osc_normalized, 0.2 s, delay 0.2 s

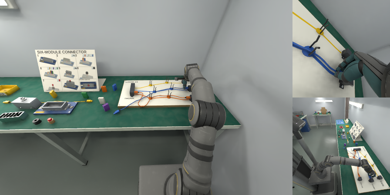R 619 -151 43, -4 -13 -99, 96 -29 0, 5, tips 14 29 104, 17 43 104, 4 51 105. Base. Camera 24 159 474, 75 -3 -66, -3 -100 0

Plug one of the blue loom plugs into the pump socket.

[0.003, 0.029, 0.000, 0.000, 0.000, 0.000, 1.00, 0.000, 0.000, 0.000, 0.000, 0.000, 0.000, 0.000, -0.008, 0.002, 0.000, 0.000, 0.000]
